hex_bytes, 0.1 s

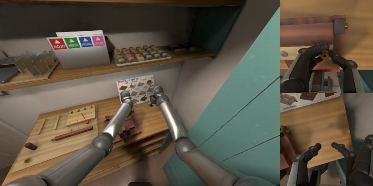R 131 637 559, 4 95 30, 99 -8 14, 27, tips 0 -23 145, 23 101 130, 0 22 147, -23 101 131. L -110 700 505, -1 100 1, 96 1 26, 16, tips 0 14 143, 23 -2 141, 0 -20 146, -23 -15 146. Base. Head 0 41. Camera 811, 0 66 75, 100 0 0

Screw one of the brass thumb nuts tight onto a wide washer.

800800800800800800C8D8008008008008008008008008008008008007F88108007F17FDAA0FDA80080D805800800800800800800800800800800800800800800
